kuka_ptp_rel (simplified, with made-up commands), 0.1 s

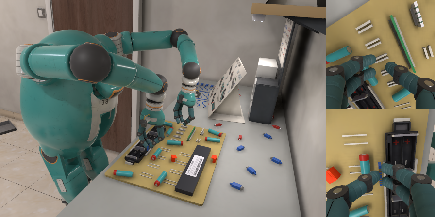R joints 102 48 -97 112 -82 68 81, 368 -84 63, -7 0 -100, -100 0 7, 0, tips 0 -9 144, 12 7 146, -12 7 146. L joints 96 54 -92 103 -81 76 36, 427 148 70, -7 3 -100, 87 -49 -8, 14, tips 0 16 145, 12 -15 146, -12 -15 146. Torso joints 486. Base. Camera 680 -846 550, -31 87 -38, 93 35 6

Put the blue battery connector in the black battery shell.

R: PTP_REL {A1 -0.43, A2 1.00, A3 -0.55, A4 1.38, A5 -0.83, A6 -0.51, A7 0.37}
L: PTP_REL {A1 -0.02, A2 -1.14, A3 -0.86, A4 -3.67, A5 1.20, A6 -0.53, A7 4.68}
L: GRIP(13.6)
